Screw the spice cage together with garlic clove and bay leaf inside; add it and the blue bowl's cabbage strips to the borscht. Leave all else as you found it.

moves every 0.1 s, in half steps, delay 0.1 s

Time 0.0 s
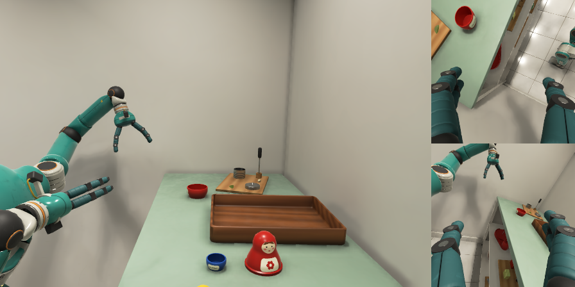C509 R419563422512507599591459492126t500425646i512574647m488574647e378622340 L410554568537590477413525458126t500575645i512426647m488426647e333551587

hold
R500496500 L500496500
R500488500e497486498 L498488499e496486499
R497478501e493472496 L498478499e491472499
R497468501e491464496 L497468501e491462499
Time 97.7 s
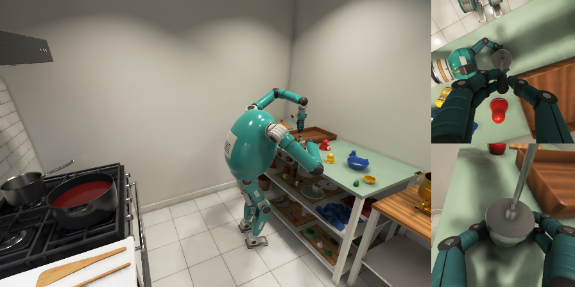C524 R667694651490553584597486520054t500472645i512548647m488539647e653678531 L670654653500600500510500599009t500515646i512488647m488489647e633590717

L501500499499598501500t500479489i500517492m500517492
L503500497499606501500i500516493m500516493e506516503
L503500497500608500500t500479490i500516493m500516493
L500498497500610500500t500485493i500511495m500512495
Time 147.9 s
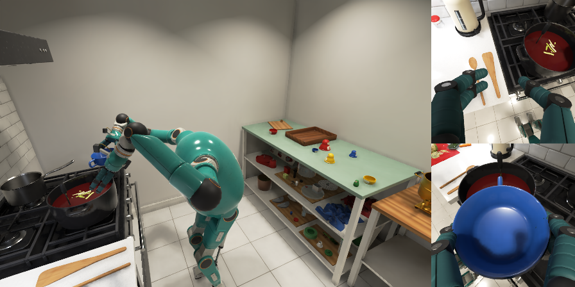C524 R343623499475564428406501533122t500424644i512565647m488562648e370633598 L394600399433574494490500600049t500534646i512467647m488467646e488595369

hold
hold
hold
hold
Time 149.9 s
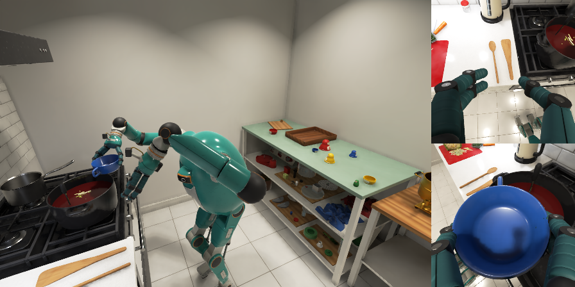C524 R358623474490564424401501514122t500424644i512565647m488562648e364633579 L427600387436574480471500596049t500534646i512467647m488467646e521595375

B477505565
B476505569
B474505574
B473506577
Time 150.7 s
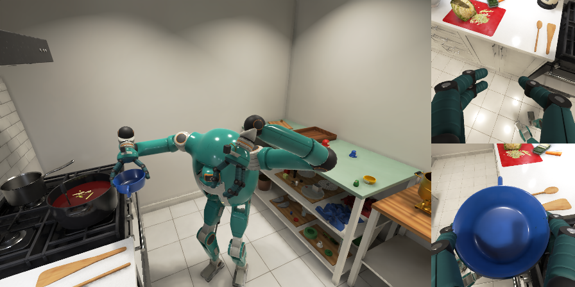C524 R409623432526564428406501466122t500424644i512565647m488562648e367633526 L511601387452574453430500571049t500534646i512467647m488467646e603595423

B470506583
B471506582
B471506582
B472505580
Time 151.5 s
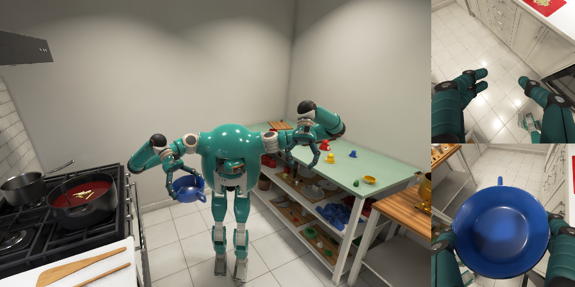C524 R470623418555564447431501428122t500424644i512565647m488562648e389633486 L582600423478574436405500533049t500534646i512467647m488467646e646595491

B478505563
B480504557
B482504551
B484504546
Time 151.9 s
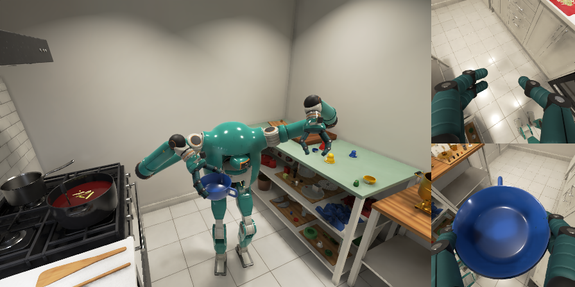C524 R498623421565564459447501415122t500424644i512565647m488562648e407633469 L607600449491574433401500513049t500534646i512467647m488467646e657595534

B487503539
B489503533
B491503526
B493502519
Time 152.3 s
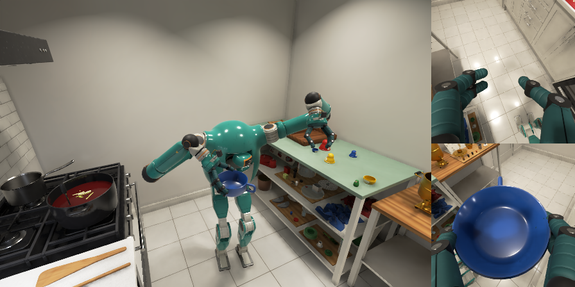C524 R512623425569564466456501410122t500424644i512565647m488562648e417633463 L617600463498574433400500502049t500534646i512467647m488467646e658595553

B495501512
B498500506
B500501504
B501503509
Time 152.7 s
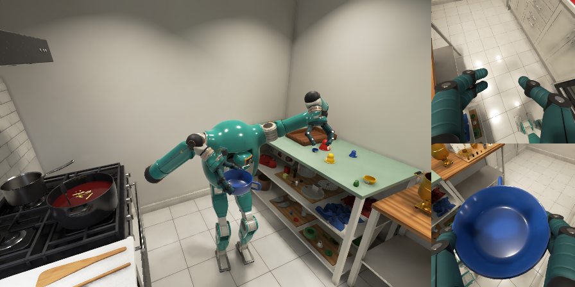C524 R515623426570564468458500409122t500424644i512565647m488562648e419633462 L619600467500574433400500500049t500534646i512467647m488467646e658595558

B501506516
B501509524
B502511531
B502513537
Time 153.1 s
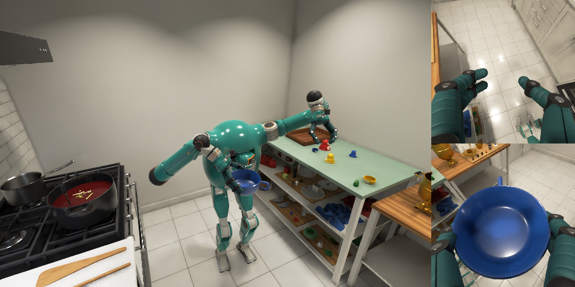C524 R526623426571564472463501407122t500424644i512565647m488562648e426633458 L627600473504574433400500494049t500534646i512467647m488467646e660595564

B502515543
B502517549
B503519555
B503521560
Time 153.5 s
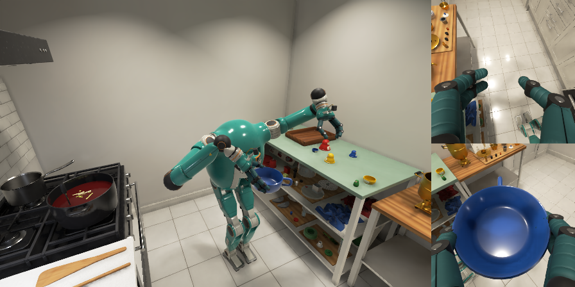C524 R550623429575564482476501403122t500424644i512565647m488562648e446633447 L645600489513574434402500481049t500534646i512467647m488467646e664595583

B503523565
B503524568
L501500502 B503525573
B503527576
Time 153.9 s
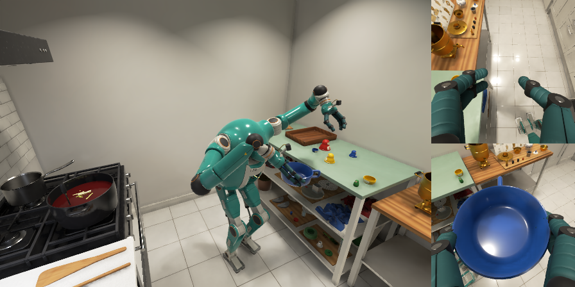C524 R585623439577564498496501400122t500424644i512565647m488562648e478633437 L666600517526574438408500461049t500534646i512467647m488467646e666595612

B503528579
B503529582
B503529583
B503529583
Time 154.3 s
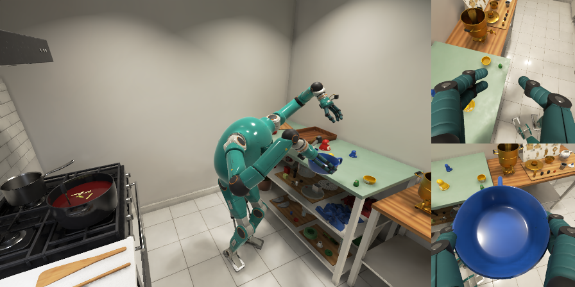C524 R624623461575564516521501402122t500424644i512565647m488562648e520633432 L683601556540574446420500440049t500534646i512467647m488467646e661595647

B503529583
B503529583
B503529582
B504528581
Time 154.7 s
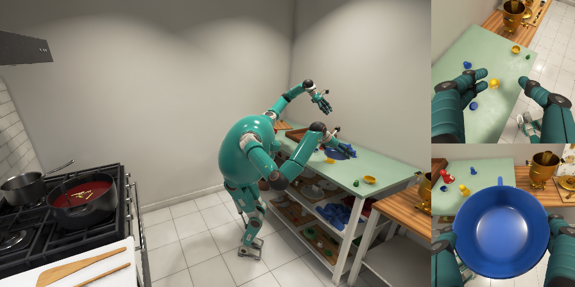C524 R657623493568564535545501411122t500424644i512565647m488562648e564633439 L690601600553574458438500422049t500534646i512467647m488467646e646595683

B504527578
B503526576
B503526573
B503524568
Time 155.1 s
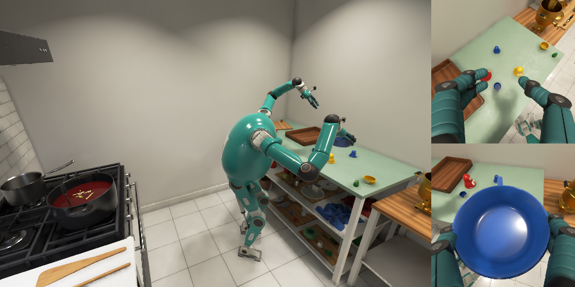C524 R682623534557564551567501425122t500424644i512565647m488562648e611633460 L686601646562574473460500408049t500534646i512467647m488467646e618595717

B503522563
B502521560
B502519555
B503517549
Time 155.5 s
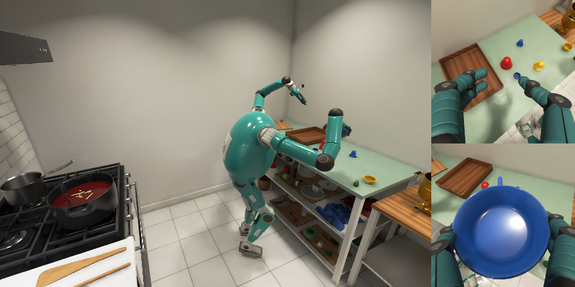C524 R692623562548564560578501437122t500424644i512565647m488562648e631633475 L678601673565574484476500403049t500534646i512467647m488467646e601595730

B503515542
B502513536
B501510530
B501507523
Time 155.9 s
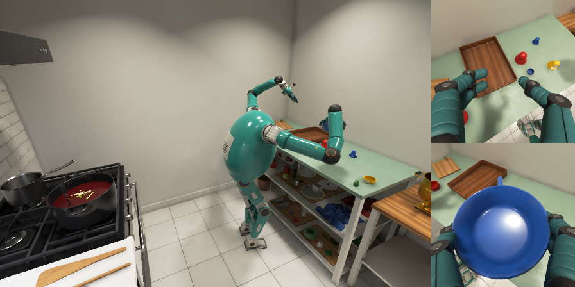C524 R696623584540564565585501447122t500424644i512565647m488562648e648633491 L668601692567574492488500401049t500534646i512467647m488467646e584595741

B501505515
B501503508
hold
hold
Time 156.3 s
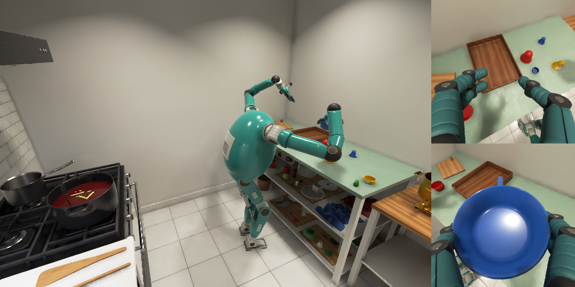C524 R697623591537564567587501451122t500424644i512565647m488562648e653633498 L665601698567574495492500400049t500534646i512467647m488467646e577595744

hold
hold
hold
hold
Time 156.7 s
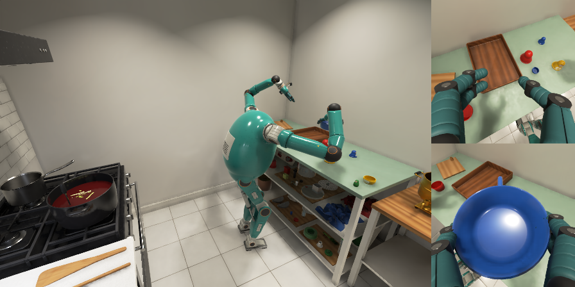C524 R697623591537564567587501451122t500424644i512565647m488562648e653633498 L665601698567574495492500400049t500534646i512467647m488467646e577595744

hold
hold
hold
hold
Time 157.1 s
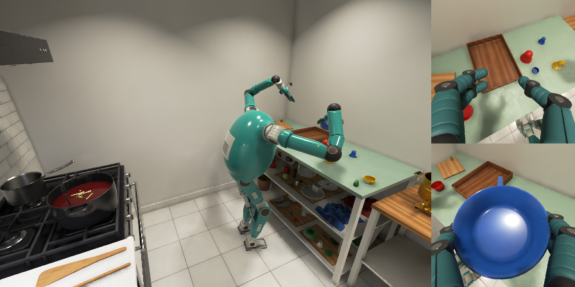C524 R697623591537564567587501451122t500424644i512565647m488562648e653633498 L665601698567574495492500400049t500534646i512467647m488467646e577595744

hold
hold
hold
hold
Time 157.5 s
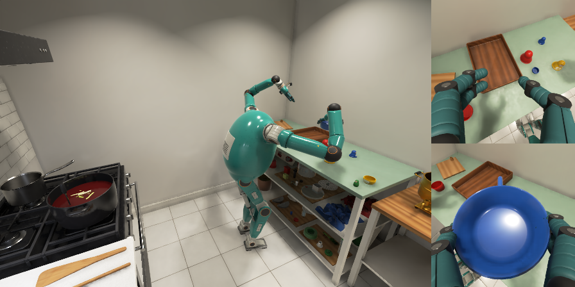C524 R697623591537564567587501451122t500424644i512565647m488562648e653633498 L665601698567574495492500400049t500534646i512467647m488467646e577595744

hold
hold
hold
hold
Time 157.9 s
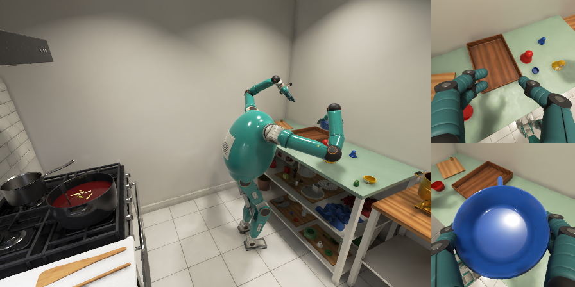C524 R697623591537564567587501451122t500424644i512565647m488562648e653633498 L665601698567574495492500400049t500534646i512467647m488467646e577595744

hold
R507506496500502500500
R514514492500506500500
R527526485500512500500
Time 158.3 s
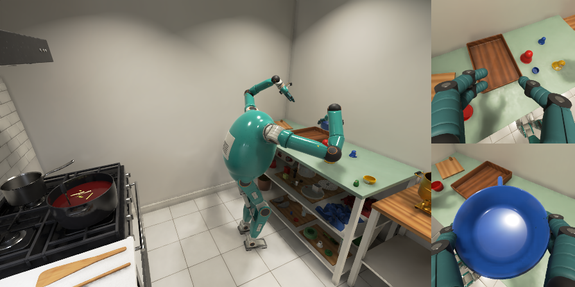C524 R698624590538564566586501450122t500424644i512565647m488562648e653634498 L664601698567574495492500400049t500534646i512467647m488467646e577595744

R539538480500518500500
R551552473500522500500
R561562469499526499500
R570568463499530499500
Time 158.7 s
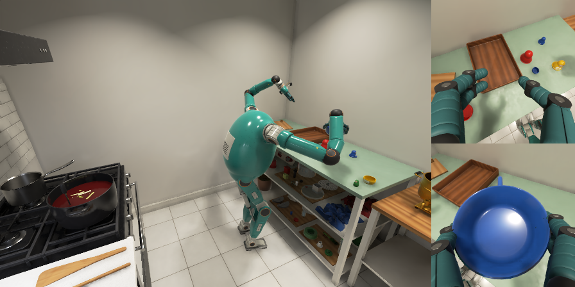C524 R710636584549564559577500436122t500424644i512565647m488562648e650639495 L664601698567574495492500400049t500534646i512467647m488467646e577595744

R573570463500532500500
R573572463500534500500
R574574462500534500500
R574572462500532500500
